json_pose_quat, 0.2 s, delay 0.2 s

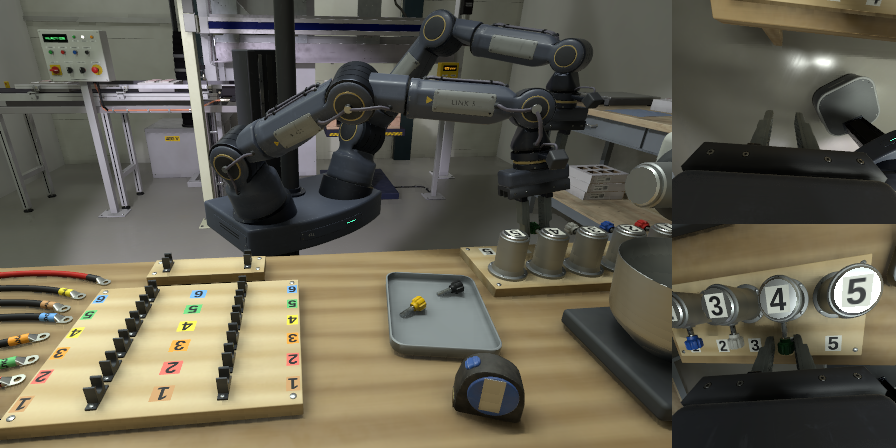R 644 98 920, 23 4 -97, -56 -81 -16, 27. L 550 329 996, 1 0 -100, -56 -83 0, 31. Camera 914 -627 1231, -69 59 -41, 65 76 1
{"right": {"position": [0.644, 0.098, 0.920], "rotation": [0.053, -0.947, 0.300, -0.103], "gripper": 0.027}, "left": {"position": [0.550, 0.329, 0.996], "rotation": [0.002, -0.956, 0.294, -0.002], "gripper": 0.031}}

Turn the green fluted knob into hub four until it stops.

{"right": {"position": [0.646, 0.097, 0.889], "rotation": [0.059, -0.946, 0.299, -0.107], "gripper": 0.025}, "left": {"position": [0.551, 0.331, 0.995], "rotation": [0.001, -0.956, 0.294, -0.001]}}
